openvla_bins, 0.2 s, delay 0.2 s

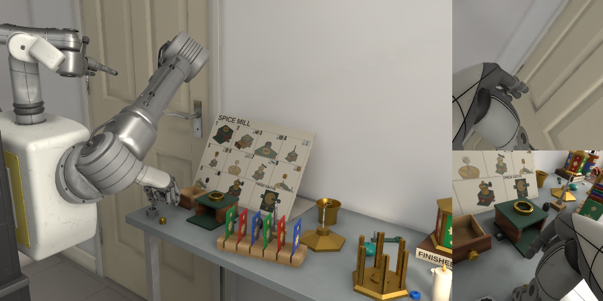R -184 154 1530, 7 77 63, 99 4 -16, 30, tips 13 19 134, 17 82 135, 7 47 76, -11 43 68. L -427 -287 1784, 64 9 76, 73 23 -64, 104, tips 9 10 133, 25 -112 135, 7 -113 135, -11 -113 131. Base. Camera 690, 0 -95 -31

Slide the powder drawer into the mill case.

136 115 150 138 168 136 135 127 122 128 128 134 128 128 128 128 128 128 128 128 128 128 128 128 128 255 128 128 128 128 128 128 128 128 128 128 128 128 128 128 128
